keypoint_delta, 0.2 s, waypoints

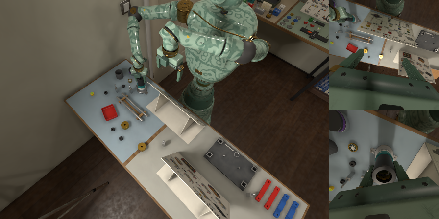R -154 1043 824, 0 100 -1, 98 0 -20, 51. L 35 648 565, 0 100 0, 75 0 -66, 110. Base. Camera 1941, 2 87 49, 100 -2 0

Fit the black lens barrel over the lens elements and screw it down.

R499500501524501526479501477 L500500500 B500500500
